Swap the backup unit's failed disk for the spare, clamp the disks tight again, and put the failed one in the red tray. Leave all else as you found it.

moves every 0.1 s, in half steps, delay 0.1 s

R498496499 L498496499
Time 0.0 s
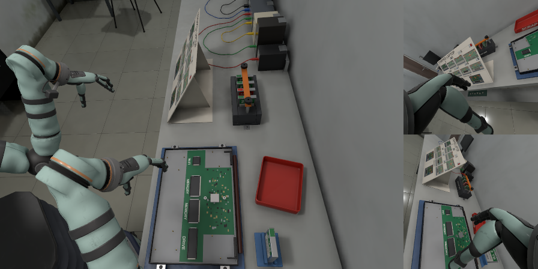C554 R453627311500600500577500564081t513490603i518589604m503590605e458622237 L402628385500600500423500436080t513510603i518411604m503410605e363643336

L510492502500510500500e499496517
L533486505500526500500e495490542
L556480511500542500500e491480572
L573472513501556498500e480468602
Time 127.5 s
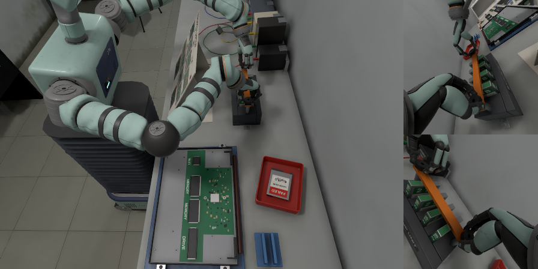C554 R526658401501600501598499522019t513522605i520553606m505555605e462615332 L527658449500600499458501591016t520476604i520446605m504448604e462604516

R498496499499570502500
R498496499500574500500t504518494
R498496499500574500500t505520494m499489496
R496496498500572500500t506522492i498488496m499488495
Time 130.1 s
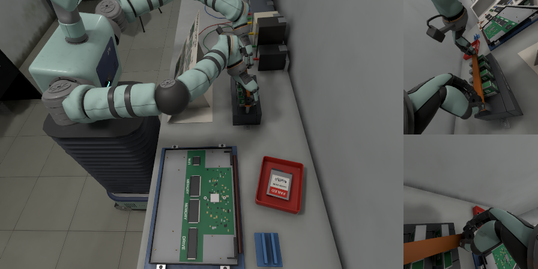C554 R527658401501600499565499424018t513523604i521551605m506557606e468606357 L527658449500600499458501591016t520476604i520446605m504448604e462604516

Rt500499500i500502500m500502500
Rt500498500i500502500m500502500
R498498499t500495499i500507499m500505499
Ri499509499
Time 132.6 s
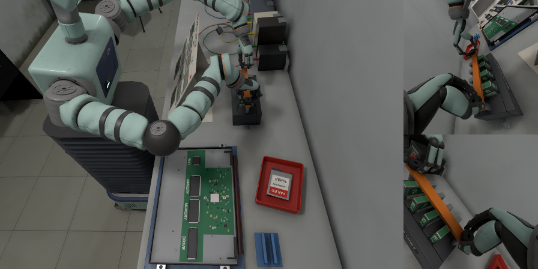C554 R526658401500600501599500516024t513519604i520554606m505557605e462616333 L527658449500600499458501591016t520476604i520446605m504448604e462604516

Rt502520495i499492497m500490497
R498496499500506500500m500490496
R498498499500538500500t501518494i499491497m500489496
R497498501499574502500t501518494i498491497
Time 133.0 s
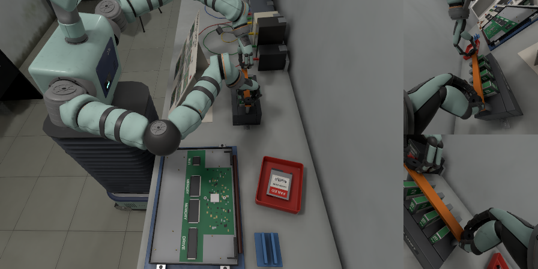C554 R526658401500600501600500510019t513523604i520553605m506555605e463615333 L527658449500600499458501591016t520476604i520446605m504448604e462604516

R497498501499588502500t503521493i498490497m499487495
R498498499498592499500t507523492i498490497m498484494
R497498497498592499500t511525491i498490496m498482492
R495496496500586500500t513525491
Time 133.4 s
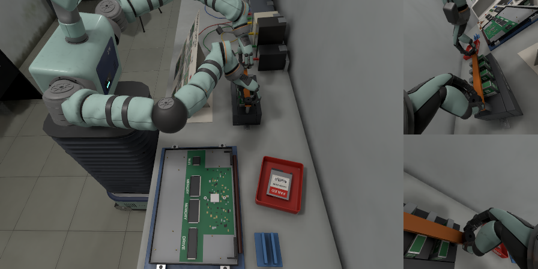C554 R526658401500600501585500447017t505524603i521550604m506557606e467611346 L527658449500600499458501591016t520476604i520446605m504448604e462604516

R495496496500554500500t515524491
Rt518523491i496492497m497480491
R494496493499506502500t521523491
hold
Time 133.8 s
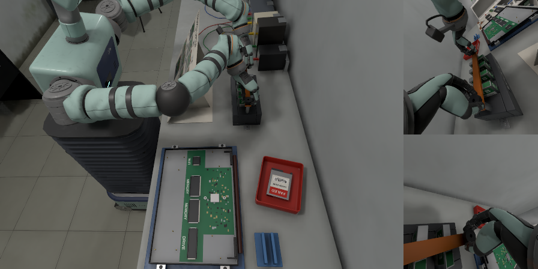C554 R527658402501600501564500423015t501526602i522549604m508558606e468607357 L527658449500600499458501591016t520476604i520445605m504447604e462604516

R492496492t511523491i497492497m497483493
hold
Rt496516493i498492497m498482493
hold
R495496496500500500500
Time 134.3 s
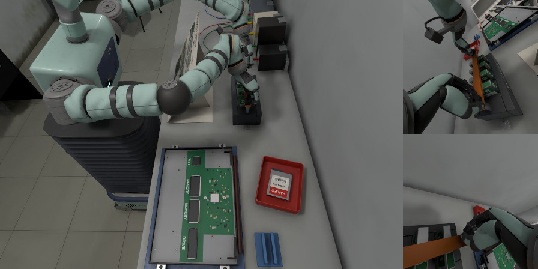C554 R527658402501600500563500423007t519533601i520547604m506558606e468607358 L527658449500600499459501591016t520476604i520446605m504447604e462604516

Rt497517493i498492497m499481493
hold
hold
R496496498500500500500t497519491i498493497m499481492
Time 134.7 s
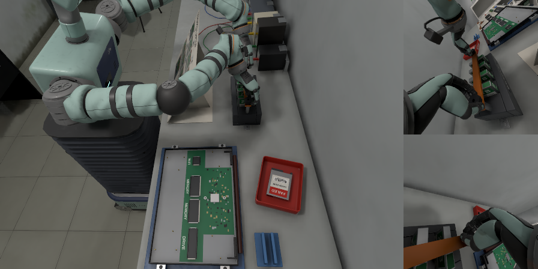C554 R527658402501600500564499423006t519533602i520545603m506557606e468607358 L527658449500600499459501591017t520476604i520446605m504447604e462604516

hold
hold
hold
R496496498500500500500
hold
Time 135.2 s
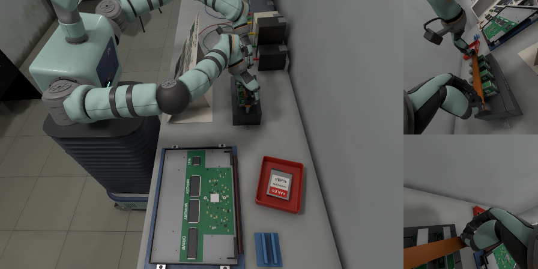C554 R528658402502600499563499423005t519533602i520544603m507556606e468607359 L527658449500600499459501591017t519476604i520446605m504447604e462604516

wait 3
Rt498511496i499497499m499489496
Rt500501500i500499500m500499500
Rt500499500i500501500m500501500
Rt500499500i500502500m500501500
Rt499498499m500502499
Rt499498500i500503500
Rt497490501i501512501m500506499
Rt495487502i501516501m499505499
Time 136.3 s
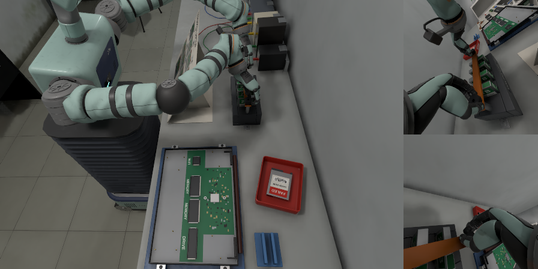C554 R528658402502600499563498423010t519530602i520546603m507559606e468607359 L527658449500600499459501591017t519476604i520446605m504447604e462604516

Rt495490501i500517501m499502499
Rt496495501i499507501m499498500
R496498498502494501500i499501501
R492498494503480503500
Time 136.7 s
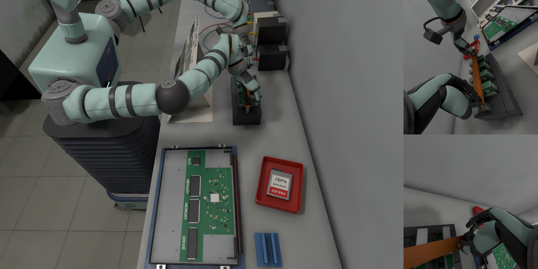C554 R528658402502600499563499423032t514519604i520564605m506563605e468607359 L527658449500600499459501591017t519476604i520446605m504447604e462604516

R488498493501460503500t499499500i500498500
R492498494500442500500
R496496498500428500500
R498498499500418500500
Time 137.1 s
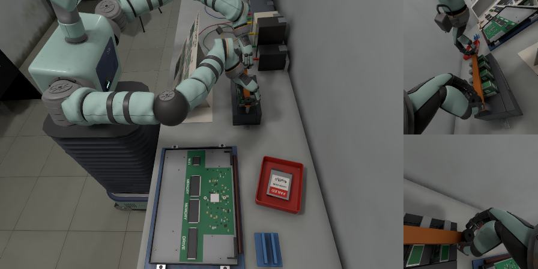C554 R526658401500600500583500444031t513518604i520561605m505561606e467610349 L527658449500600499459501591017t519476604i520446605m504447604e462604516

R498498499500416500500
R498498499500426500500
R500498500501440498500
R500498500503458499500
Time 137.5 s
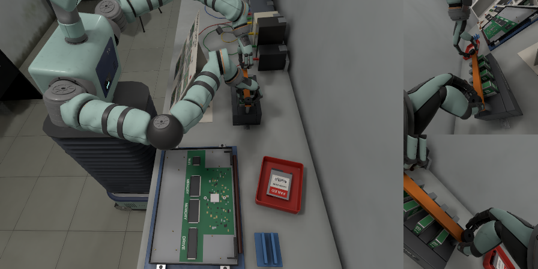C554 R526658401500600500600500501031t513517604i520561605m505561606e464616336 L527658449500600499458501591017t519476604i520446605m504447604e462604516

R498496499502476501500t500505500i500495500m500494500
R498496499500490500500
Ri500495500m500494499
Rt500499500i500495500m500494499
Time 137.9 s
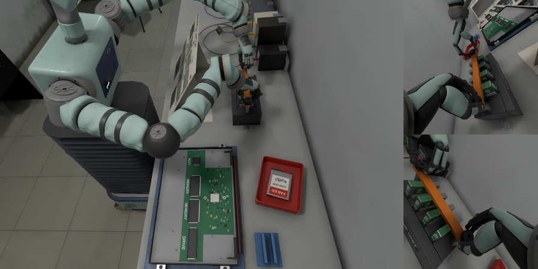C554 R526658401501600501597499523025t513520604i520558605m505557606e462618332 L527658449500600499458501591017t519476604i520446605m504447604e462604516

Ri500495500m500499499
Ri500495500
Rt500505499i500499499m500497499
Rt501515497i499494498m500492498
Rt502520495i499491497m499489497
Rm499490496
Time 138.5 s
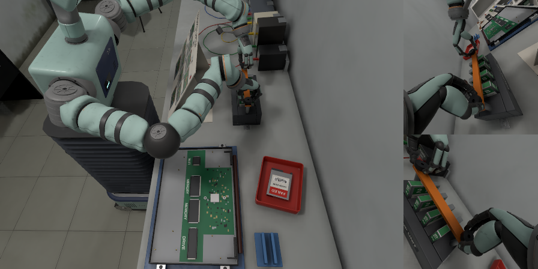C554 R526658401501600501597499523020t513521604i520553605m506555605e462618332 L527658449500600499458501591017t519476604i520446605m504447604e462604516

R498498499500514500500t501518495i498490497m499489496
R498498499499542502500i498491497
R498498499499564502500
R498498499500572500500t503520494i498490497m500488495
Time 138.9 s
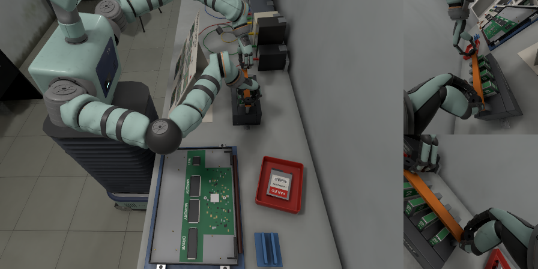C554 R526658401500600501600500501019t511522604i520552605m505555606e463616335 L527658449500600499458501591017t519476604i520446605m504447604e462604516

R496498498500574500500t505523492i498490496m500486493
R497498497500574500500t507525491i498490496m499483492
R496498494500574500500t510524491
R496498494497576501500t513524491m497481492
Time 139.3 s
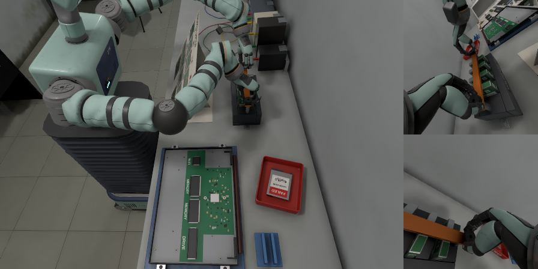C554 R526658402500600501586500449016t505524603i520549604m507557606e467612346 L527658449500600499459501591017t519476604i520446605m504447604e462604516

R494496493497562501500i498492497m498480491
R492496492500532500500t515523491m498481492
Rt516523491m499479490
hold
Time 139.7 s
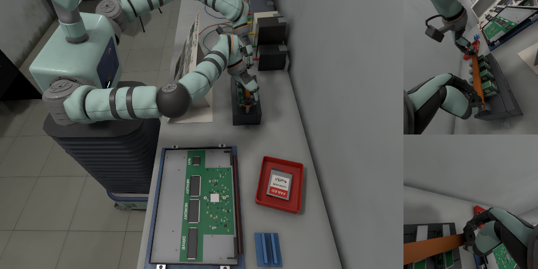C554 R527658401501600501564500423016t504525603i521549604m507558606e468608357 L527658449500600499459501591017t519476604i520446605m504447604e462604516

Rt518523491m498478490
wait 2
R496496498500500500500t519524491 L496496498500500500500
Rt504523491m495483493
Rt496519492i498491497m495482493
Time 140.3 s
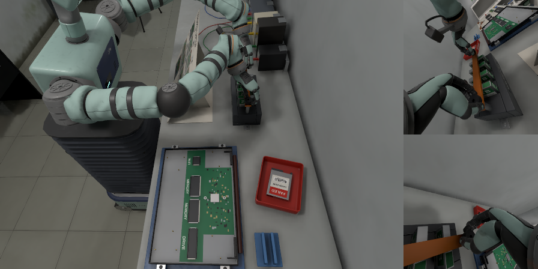C554 R527658401501600500565499424009t520531602i520547604m509557606e468608357 L527658449500600498458501591017t519476604i520446605m504447604e462604516

Rt493511495
Rm499482493
Rt494512495i498492497m500481493
Rt495510496i498493497m500482493 Lt494487496i500507498m500505498
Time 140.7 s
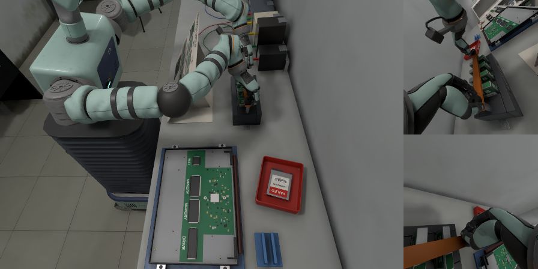C554 R528658401501600500565499424001t522538600i520546604m505556606e468608357 L527658449500600498458502591017t519476604i520446605m504447604e462604517

Rt493499501i499501500m499490496 Lt499499500i500501500m500501500
Rt491486503i501511501m499500498 Lt500501500i500499500m500499500
Rt490481504i501514502m499504499 Lt499501500i499498500m500498500
Rt489480503i501514501m499504498 Lt498502500i499498500m500497500
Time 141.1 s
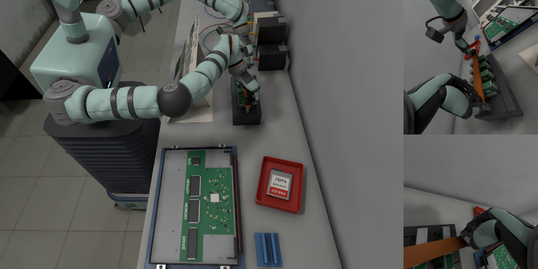C554 R528658401501600500565499424005t522535601i520548604m506557606e468608357 L527658449500600498458502591019t521478604i521445606m504447605e462604517

Rt490484501i500509500 Lt498502500i500498500m500497500
Rt496494500i500503500 Lt496505500i500496500m500494500
Rt501500500 Lt495503500m501495500
Rt502503500i500499500 Lt495502500m501497500
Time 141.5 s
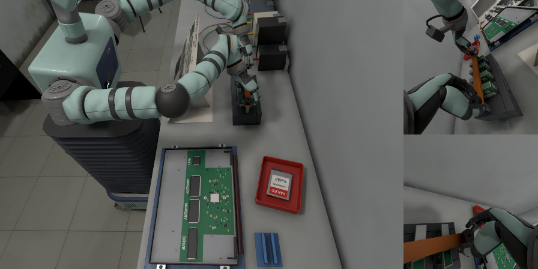C554 R526658401501600500564500423034t511515604i520562605m505561605e468608357 L527657449500600499459501591025t519480604i520442606m504442605e462604516

Rm500500501
R494488498500502500500t501498500i500502500m500503501 L496488498t498504500i500496499m500497500
R493472495 L497472501503500499500t498504500
R486458487500494500500t500495500i500505500m500505500 L492458508503492499500t499504500i500496500m500496500
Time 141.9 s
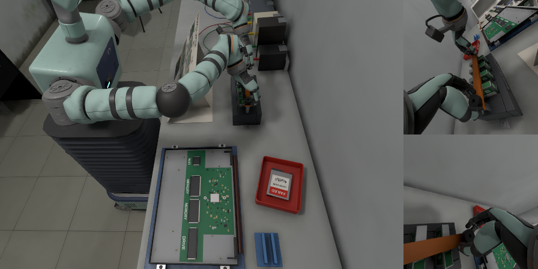C554 R526657401501600500564500423032t512517604i520562605m505562605e468608357 L527657449500600499459501591031t514483604i520439606m505439605e462604516

R472450473500478500500t500492500i500508500m500508500 L478452521502476501500t499508500i500492500m500492500
R458446461500462500500 L464452533500460500500
R446448449500452500500m500504500 L458456539500450500500
R440450442499446502500 L454460541500444500500
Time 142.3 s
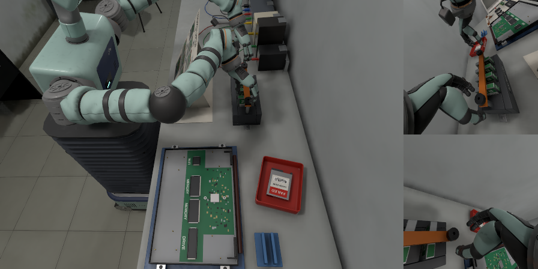C554 R521648396501600500575500434047t513510604i520569605m505569605e466602345 L523648454500600500443500582046t513490604i520431605m505431605e456595522

R440452442499444502500 L453462543500444500500
R443454445499444502500 L455464544499444502500e453452524
R448458448500450500500 L457464545501442503500
R455464457500458500500 L457464545501444503500
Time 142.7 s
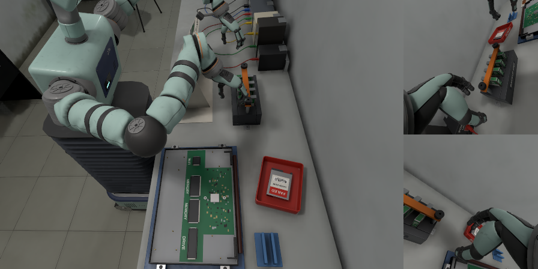C554 R509637384501600500596499471050t513508604i520571605m505571605e456602322 L513640464501600500414501551050t513492604i520429605m505429605e444583530

R466472468499468502500e465514455 L459466541499448502500
R478482480499480502500e479514474 L465472535500456500500
R486488487499488502500e487504486 L475478528502466501500
R492492494500492500500e492502492 L481484518501476503500
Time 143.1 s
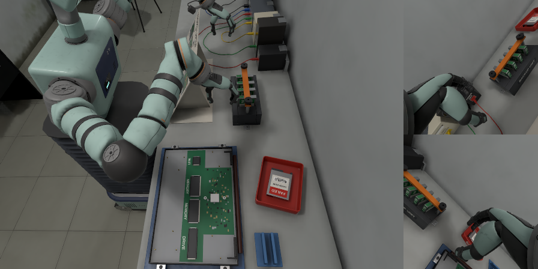C554 R501632377501600500600499495050t513508604i520571605m505571605e447604310 L505633473501600499401501515050t513492604i520429605m505429605e435578535

R495496496e497504497 L486488512501484503500
L491492505502492501500
L497496503
hold
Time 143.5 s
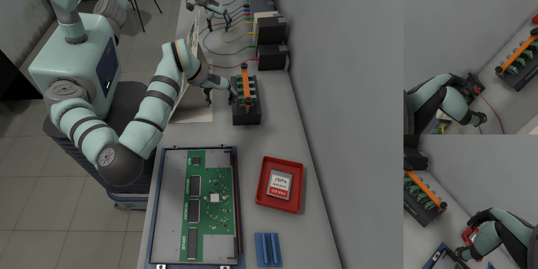C554 R500631376501600500600499499050t513508604i520571605m505571605e446604309 L502631476500600500400500502050t513492604i520429605m505429605e433576535

hold
R497496501
hold
hold
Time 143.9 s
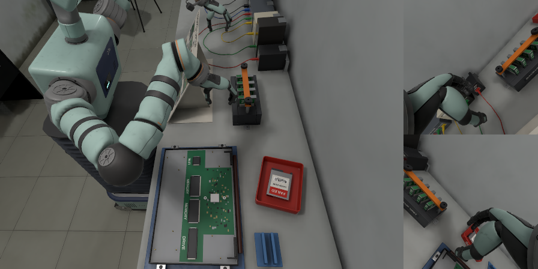C554 R500631376501600500600499499050t513508604i520571605m505571605e446604309 L502631476500600500400500502050t513492604i520429605m505429605e433576535

hold
hold
hold
hold
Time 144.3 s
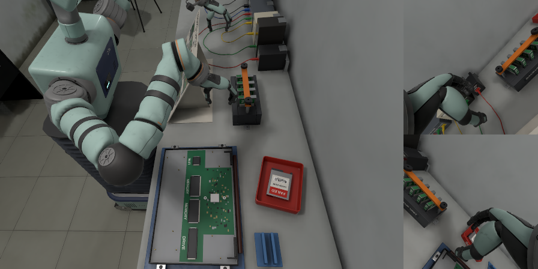C554 R500631376501600500600499499050t513508604i520571605m505571605e446604309 L502631476500600500400500502050t513492604i520429605m505429605e433576535

done
